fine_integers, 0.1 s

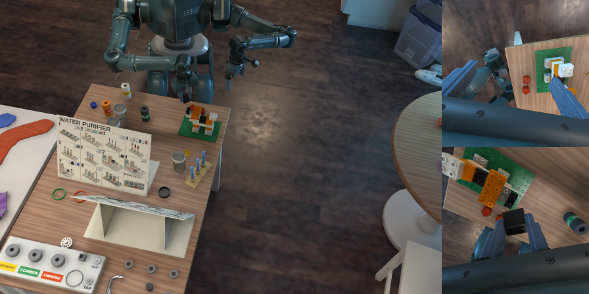R 417 51 198, 0 0 -100, 47 -88 0, 31. L 347 277 242, 0 0 -100, 83 -56 0, 110. Base. Camera 1680 146 1567, -58 4 -81, 1 100 4
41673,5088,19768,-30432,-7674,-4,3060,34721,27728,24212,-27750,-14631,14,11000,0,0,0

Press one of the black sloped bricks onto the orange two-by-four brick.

43315,7156,19868,-31369,-1866,-195,34,34722,27734,24210,-27754,-14634,20,11000,0,-14,0
